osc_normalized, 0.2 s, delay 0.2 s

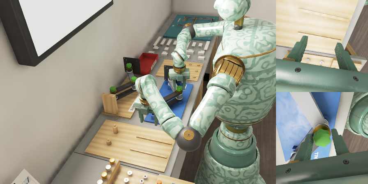R 339 -5 108, 0 0 -100, -93 -37 0, 41. L 370 368 168, 0 -1 -100, -100 -3 0, 60. Base. Camera -27 1202 1018, 38 -71 -59, -91 -41 -8

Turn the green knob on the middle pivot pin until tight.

[0.002, 0.002, -0.002, -0.007, 0.003, 0.654, 0.26, 0.000, 0.000, 0.000, 0.000, 0.000, 0.000, -0.10, 0.000, 0.000, 0.000]
